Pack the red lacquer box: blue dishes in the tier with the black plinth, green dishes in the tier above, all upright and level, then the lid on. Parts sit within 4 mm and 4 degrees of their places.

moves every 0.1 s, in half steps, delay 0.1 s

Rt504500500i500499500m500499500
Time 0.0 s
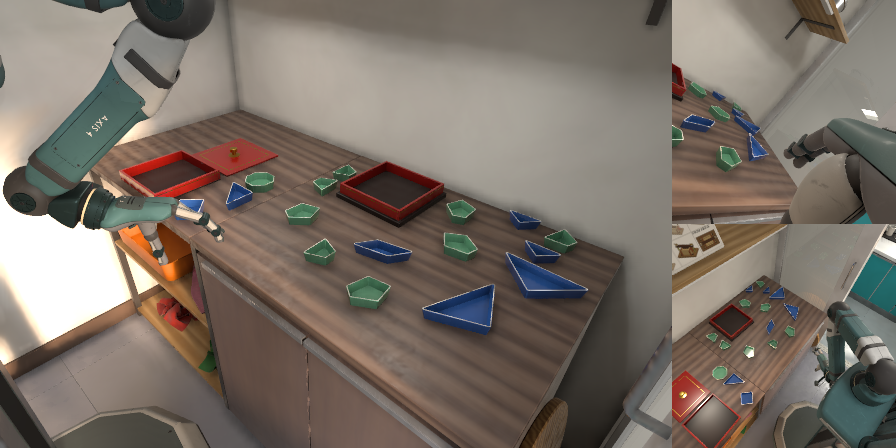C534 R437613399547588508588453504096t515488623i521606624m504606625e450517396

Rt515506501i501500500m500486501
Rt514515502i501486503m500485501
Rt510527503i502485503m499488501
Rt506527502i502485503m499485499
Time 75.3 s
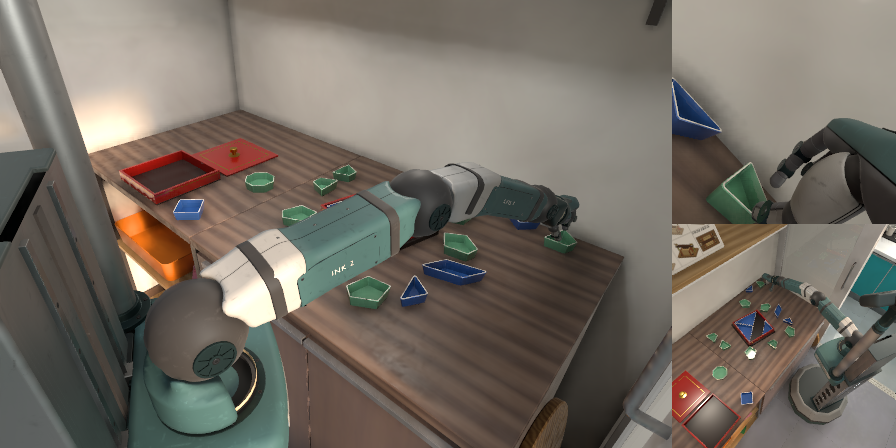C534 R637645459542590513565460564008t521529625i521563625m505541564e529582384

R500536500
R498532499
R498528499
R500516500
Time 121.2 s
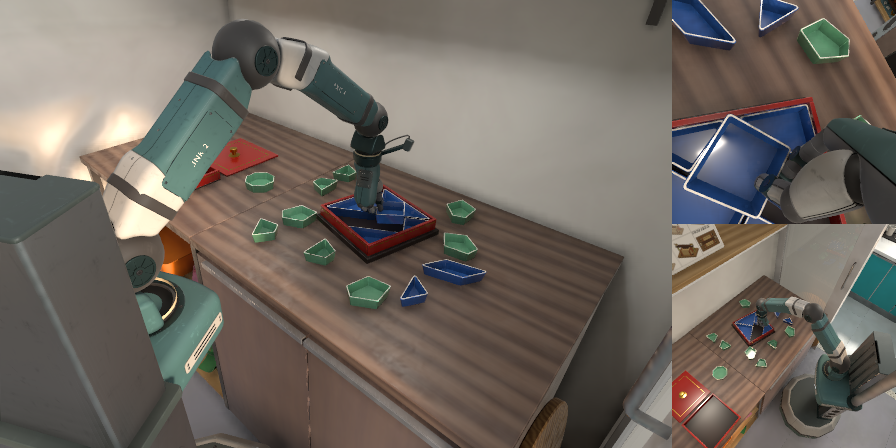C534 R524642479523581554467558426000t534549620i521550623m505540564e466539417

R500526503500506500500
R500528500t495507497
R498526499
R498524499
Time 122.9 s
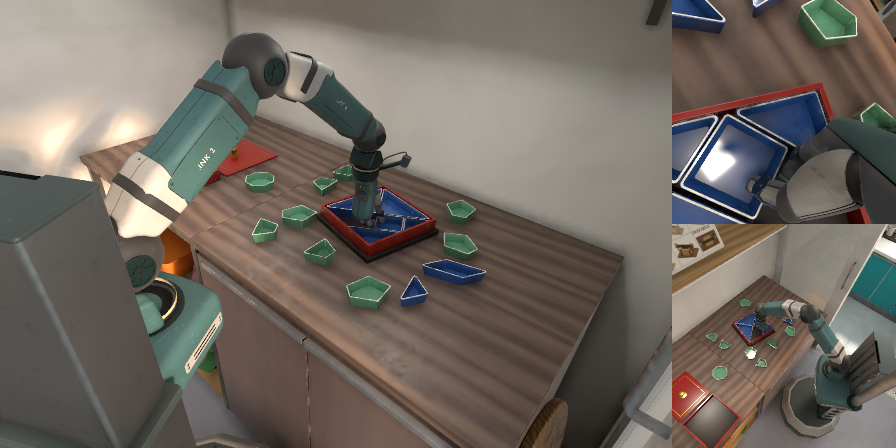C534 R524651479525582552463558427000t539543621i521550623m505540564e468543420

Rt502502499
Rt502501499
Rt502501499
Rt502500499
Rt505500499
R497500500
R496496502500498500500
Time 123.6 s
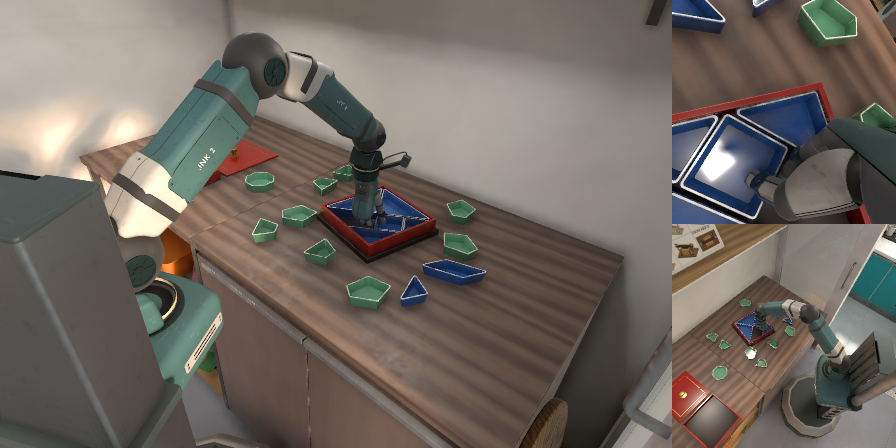C534 R524651479525582552463558427000t544544619i521550623m505540564e468543420

R496476502t500499500
R499454494t497498502
R508440465500502500500t496498502
R516444430500504500500t496498502
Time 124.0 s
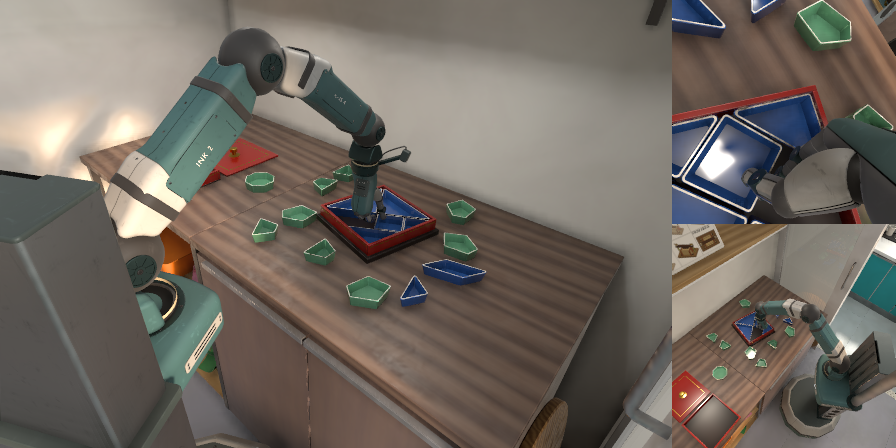C534 R524647479525582552464558427000t546543619i521550623m505540564e467541419

R524464398501506498500
R529486379501508498500
R531498370500510500500t499499501
R530500369500510500500
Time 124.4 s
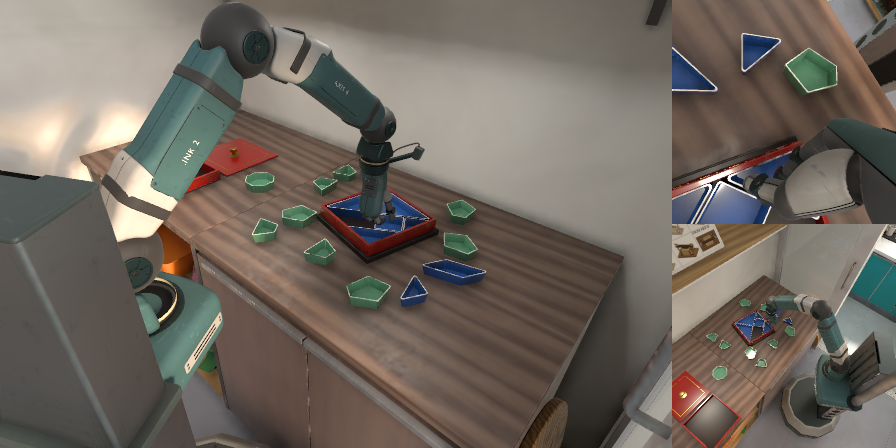C534 R528639460528581552461559429000t542542621i521550623m505540564e465531407

R529500371501512498500
R528504375501512498500
R524522395500510500500
R518540424500508500500
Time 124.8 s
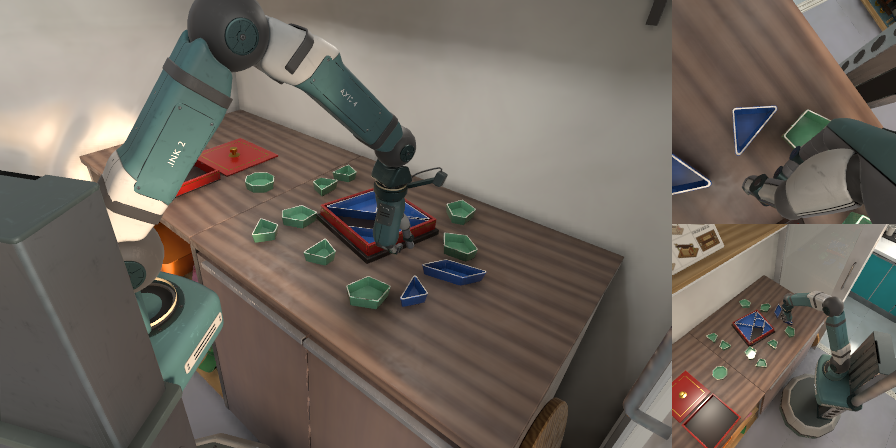C534 R535639433532580550456560433000t541541622i521550623m505540564e465526394

R510550459500506500500
R504542485
R500526497
hold
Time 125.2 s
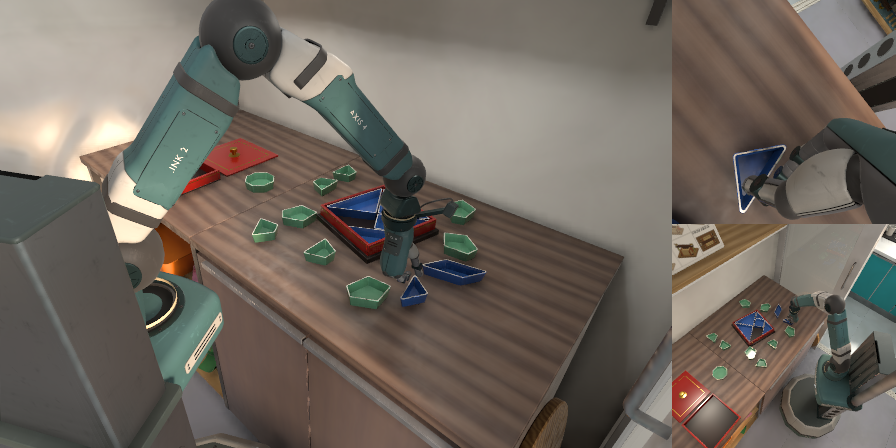C534 R538646423534580549454560435000t541541622i521550623m505540564e470528391

hold
hold
R493506505500506500500
R489512507500512500500
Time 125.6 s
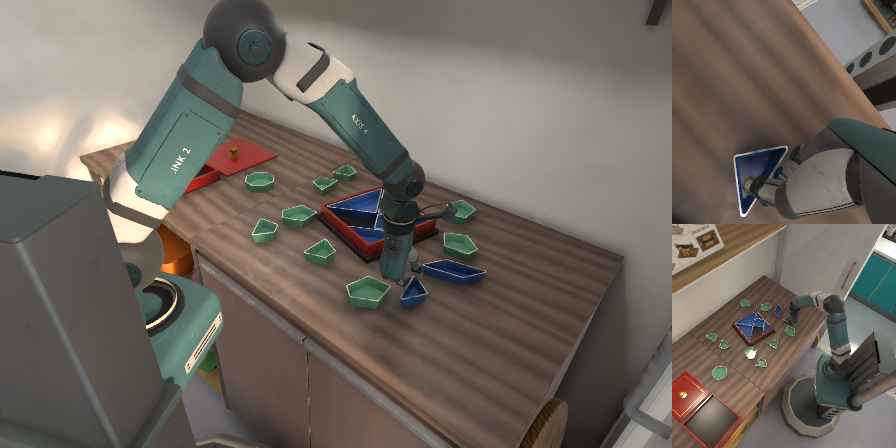C534 R537649422535580549454560435000t541541622i521550623m505540564e471529392

R492522506500510500500
R497528503
R500530500
R500524500
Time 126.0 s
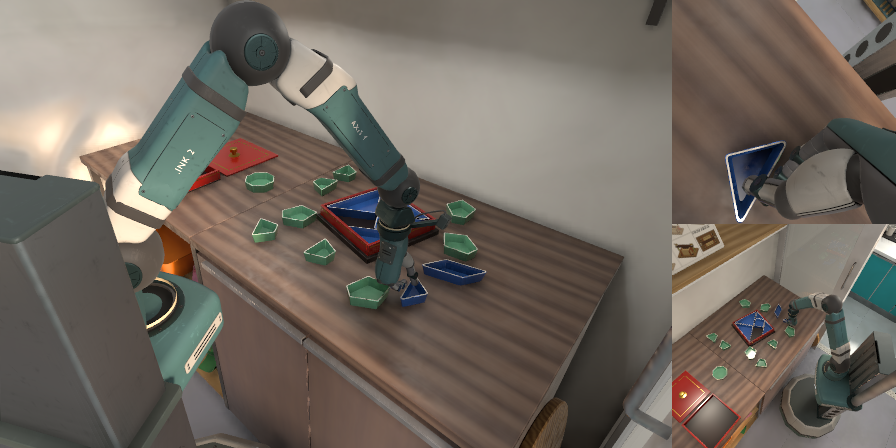C534 R536653423537580547450560438000t541541622i521550623m505540564e472530393

R498514499
hold
Rm500501502
Rm500502502
Rt490510497i500497498
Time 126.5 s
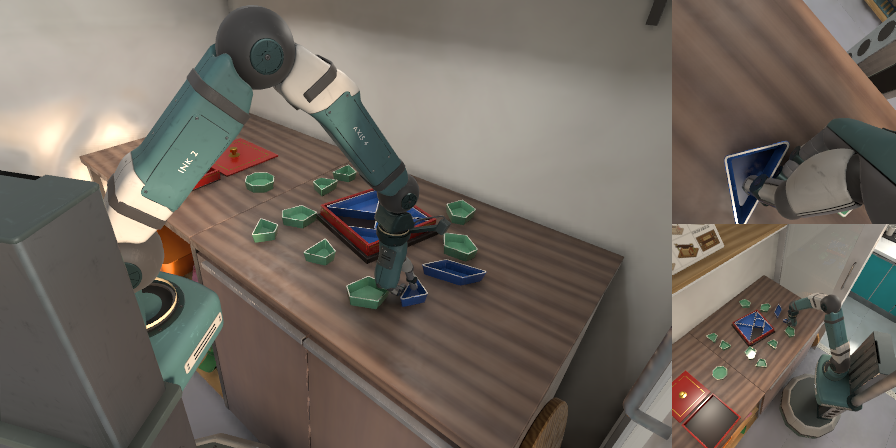C534 R536656423537580547450560437000t541541622i521550623m505540563e474532394

Rt490512496m500502502
Rt491510497m500501503
Rt491512495i499496499
Rt492513495m500501504
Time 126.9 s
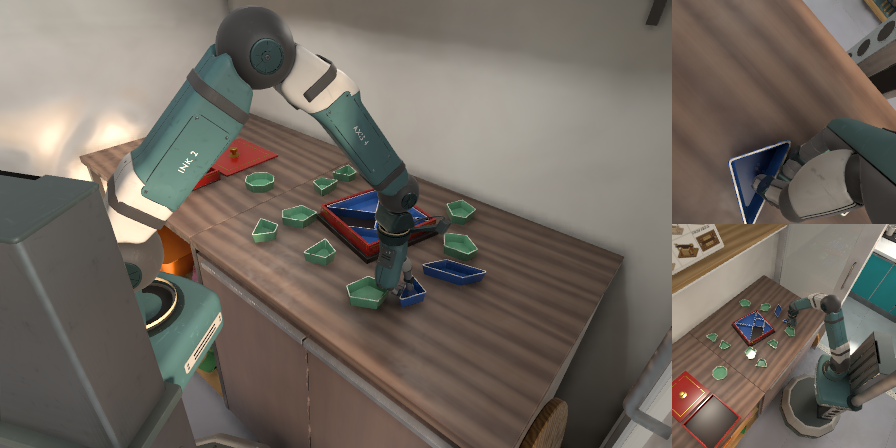C534 R536655423537580547450560437000t535547620i521550622m505540563e474532394

Rt492513495i500497499
hold
Rm500501502
Rt493509496i500495498
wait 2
R500480500
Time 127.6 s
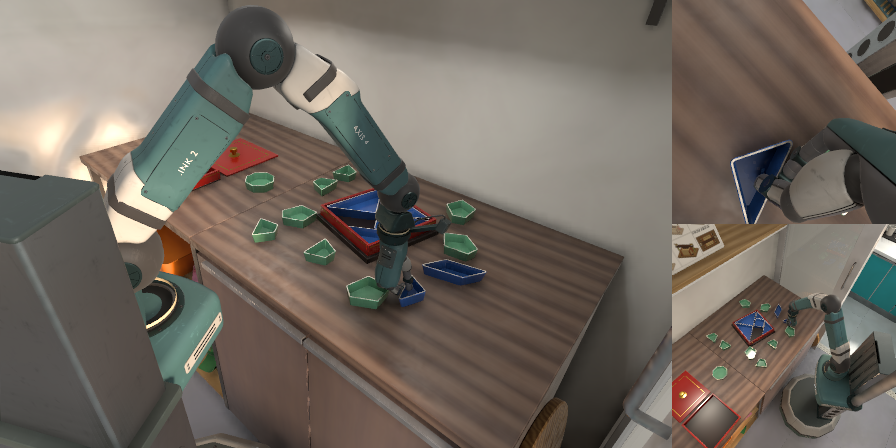C534 R536655423537580547450560437000t534548620i520551623m505540564e474532394

R499448502
R494410516501492498500
R486396535500480500500
R475426575500458500500
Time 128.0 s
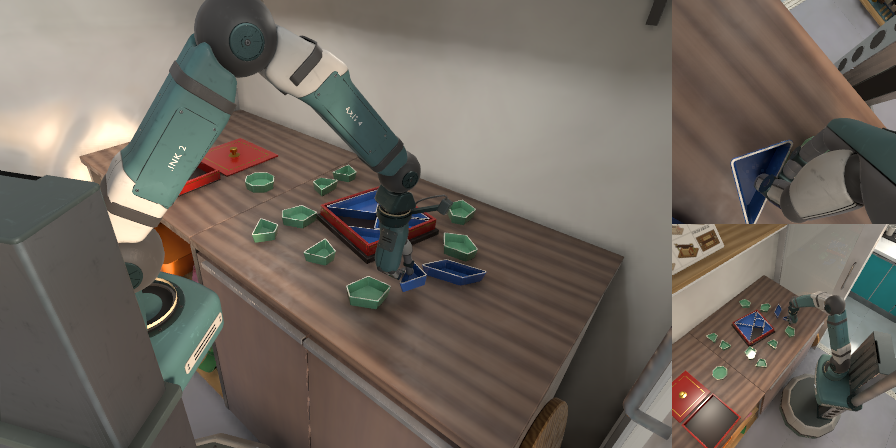C534 R535643425536580548452560436000t534548620i520551623m505541566e468527392

R462466609499438502500
R455494627499428502500
R454500628499426502500
R456500629499426502500
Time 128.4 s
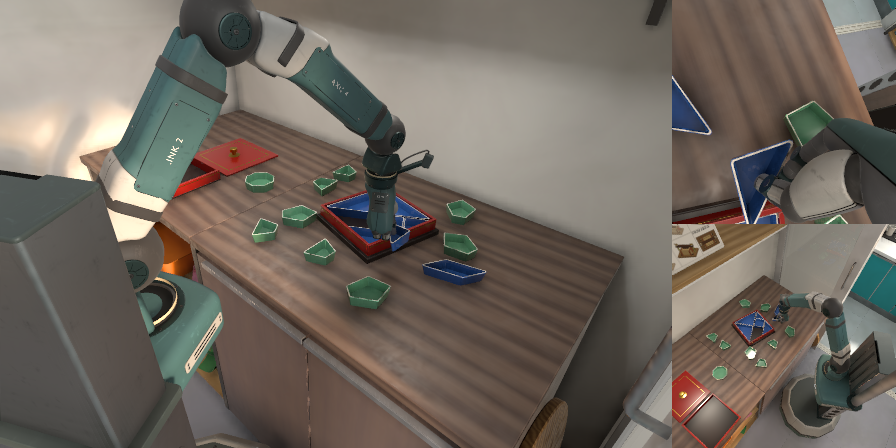C534 R526636448511581558483559421000t534548620i520551623m505541566e462525397

R457500628499430502500
R461504620500436503500
R467512603502444501500
R480526562500466500500
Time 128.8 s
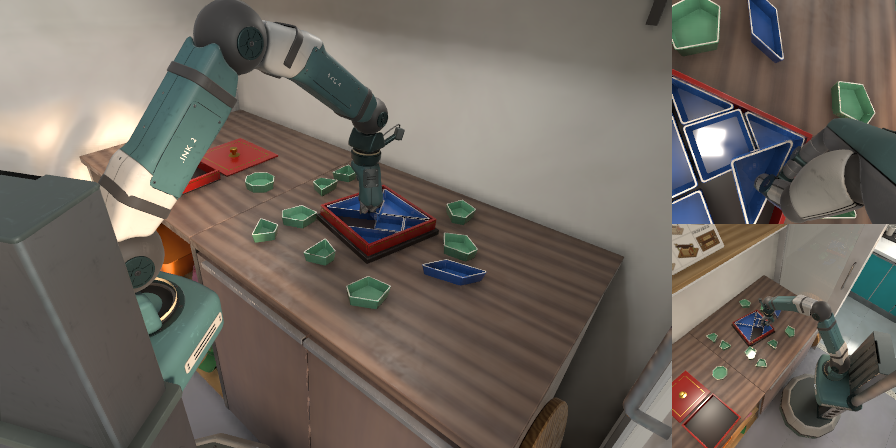C534 R516636473481581556521559422000t534548620i520551623m505541566e463531409

R492536525501486498500
R500526503
hold
hold
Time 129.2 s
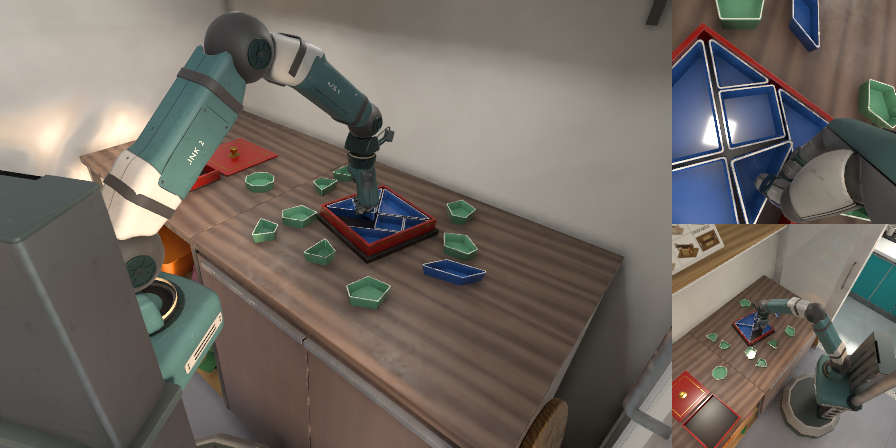C534 R514641479475581554529559425000t534549620i520551623m505541566e464536415

hold
R502502501493504505500
R500506503490508510500t496505498i500497499
R499516504488510511500
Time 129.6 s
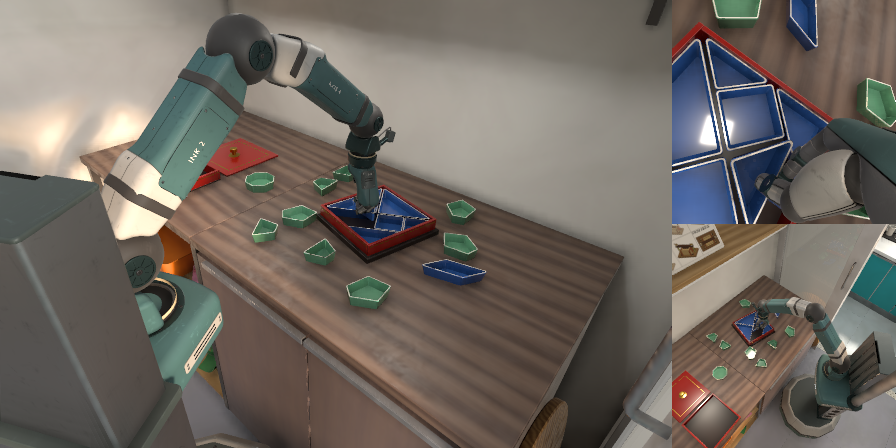C534 R514642479475581552526558423000t534549620i520551623m505541566e464537415

R500522503491508508500
R502526501493504505500
R500530500
R498528499
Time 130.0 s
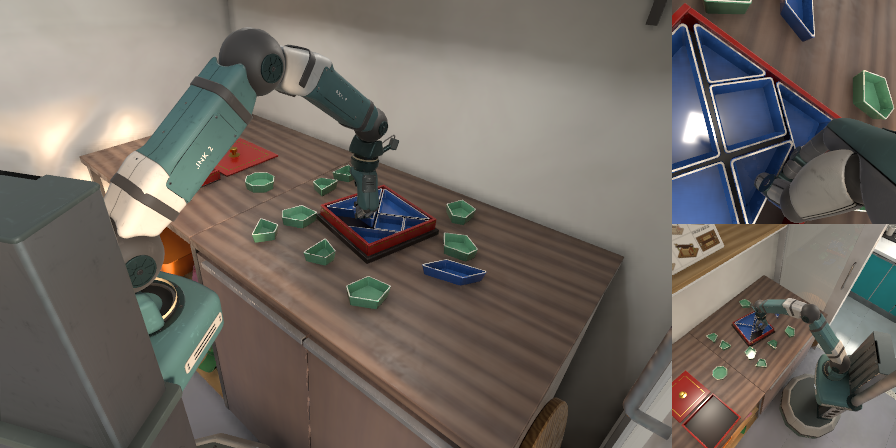C534 R515646479473583548520554418000t534549619i520551623m505541566e467542419

R498522499
R498512499
hold
hold
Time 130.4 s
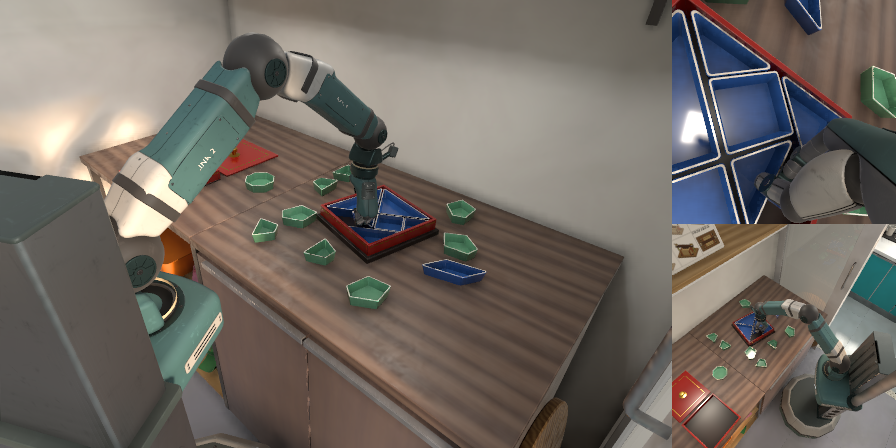C534 R514650479473583548520554418000t534549619i520551623m505541566e468544420

Rt502495502i500499500
Ri500499500
Rt502495502i500501500
Rt502496501i500501500
Rt502498500
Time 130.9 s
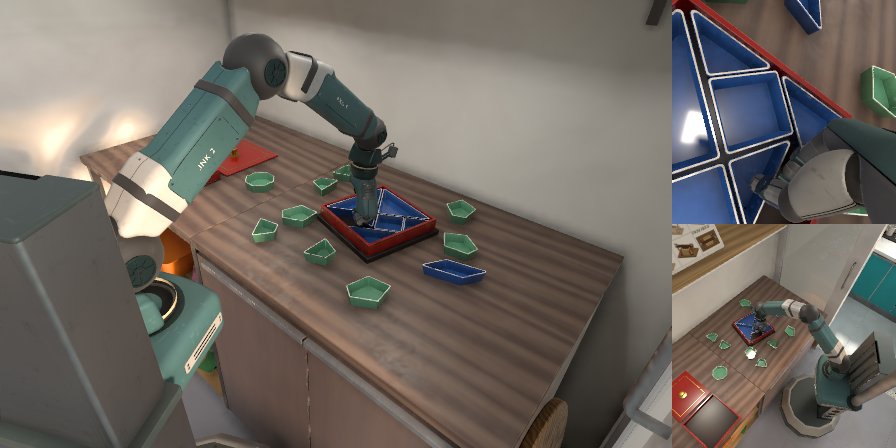C534 R514650479473583548520554418000t537545621i520551623m505541566e468544420

Rt502500499
Rt502502499
Rt502502499
Rt502501499
Rt502501499
Rt502500499
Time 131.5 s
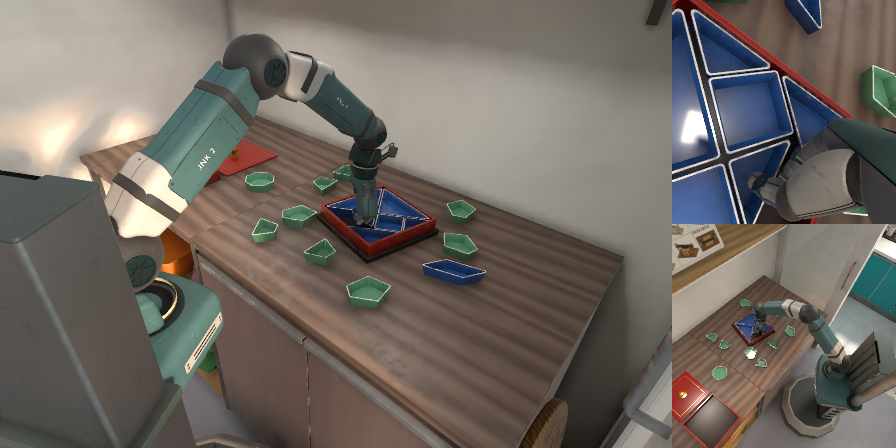C534 R514650479473583548520554418000t540545620i520551623m505541566e468544420

Rt502500500
Rt504500500
R498500499
R498496499
R498478499t499500500
R503456497t496499501
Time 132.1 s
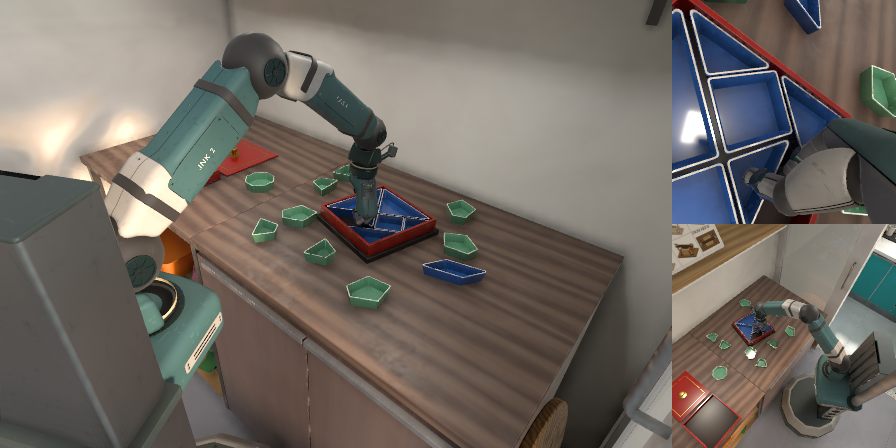C534 R514650479473583548520554418000t546545619i520551623m505541566e468544420

R522444477503494500500t495498502
R546446450506486499500
R569466425508478499500t498499501
R584486411508472499500t499500500
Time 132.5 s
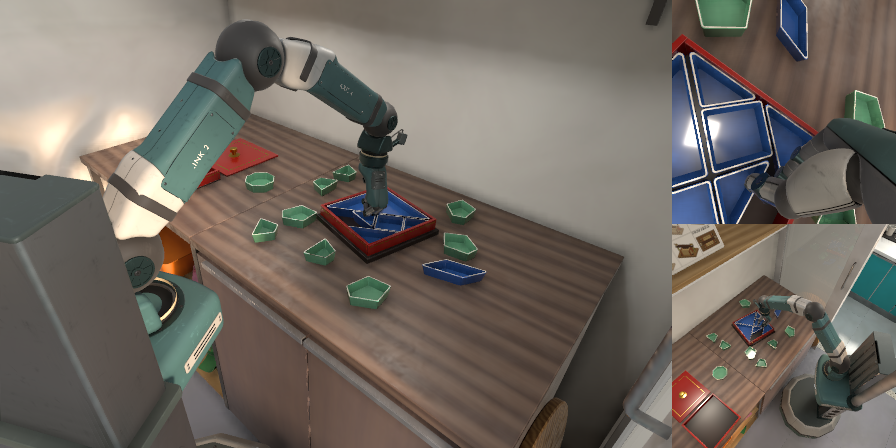C534 R520639472470582549526556421000t541543621i520551623m505541566e468539415

R590500406510470498500t499500500
R592502404508470496500
R589502405508468496500
R590502406507468495500
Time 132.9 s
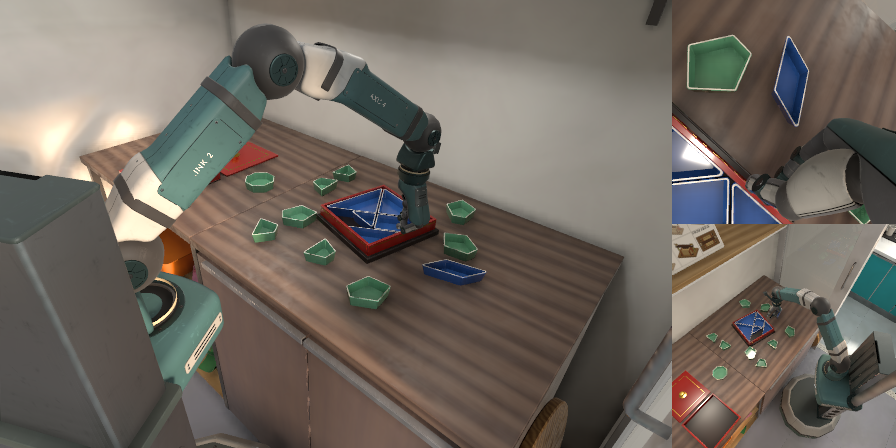C534 R539638452461579546542560433000t540543621i520551623m505541566e476538405

R590500406505468494500
R588504409505468494500
R570522428504474493500
R546544450502482494500
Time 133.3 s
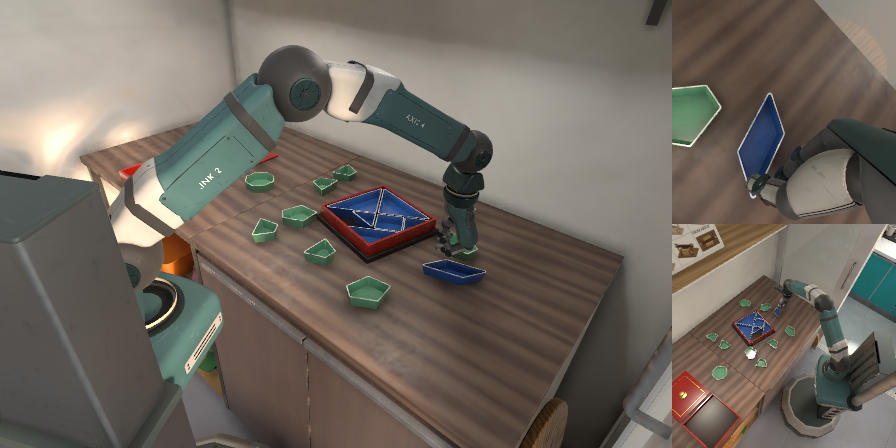C534 R557639433454579539559561447000t539543621i520551623m505541566e485543396

R523548475500490497500
R509540492
R500524500
hold
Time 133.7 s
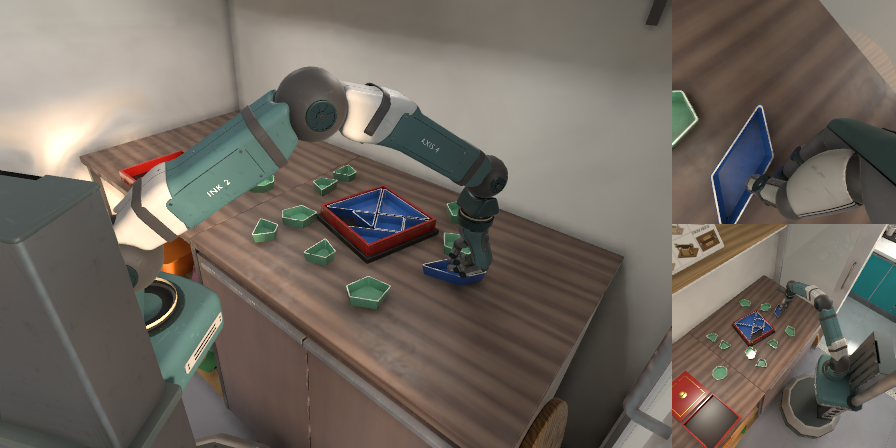C534 R562648428452580537563560451000t539543621i520551623m505541566e491549394

hold
R499498502500500500500
R500502503
R500514500
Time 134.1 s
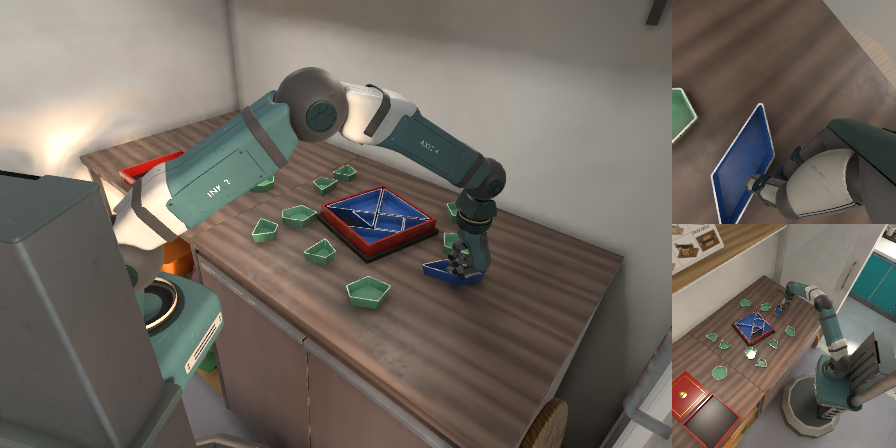C534 R561649428452580537563560451000t539543621i520551623m505541566e491550394

R501530498
R501536498
R501534498
R500520500
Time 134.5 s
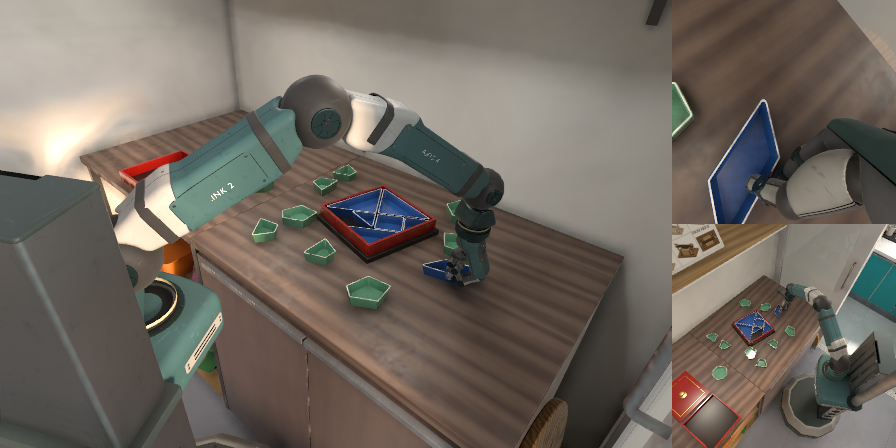C534 R562654428452580537563560451000t539543621i520551623m505541566e492552394

hold
hold
hold
Rt491510497i500496498m500499498
hold
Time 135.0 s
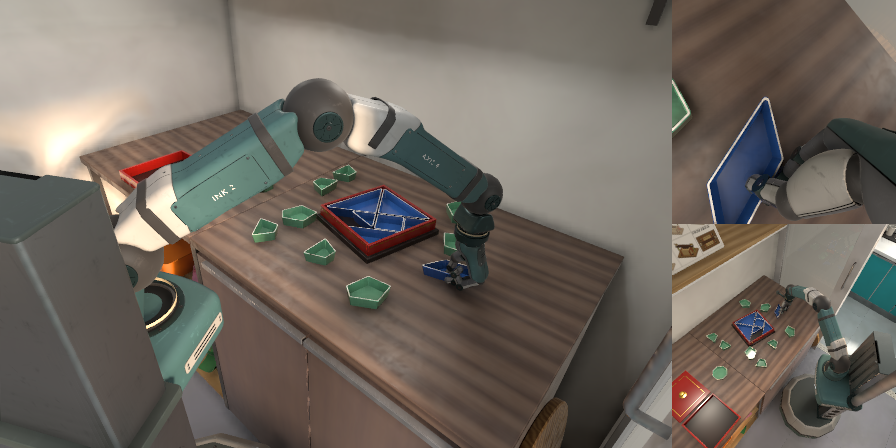C534 R562656428452580537563560451000t539543621i520551623m505541566e493553394

Rt491511496
Rt492513495i500495498
Ri500494497
Rt492513494
